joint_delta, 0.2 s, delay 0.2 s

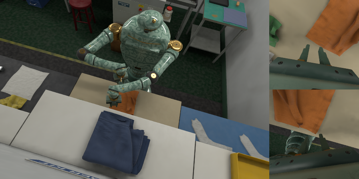R joints 95 34 -96 128 113 -103 96, 365 -103 86, 0 0 -100, 51 -86 0, 34. L joints 90 -15 -82 42 102 -105 -68, 583 -87 89, 13 3 -99, -37 93 -2, 31. Torso joints 273. Base. Camera 974 73 1198, -46 -3 -89, -26 96 10

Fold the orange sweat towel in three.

R489499499499485499474500 L485507499535449533345500 B500500500
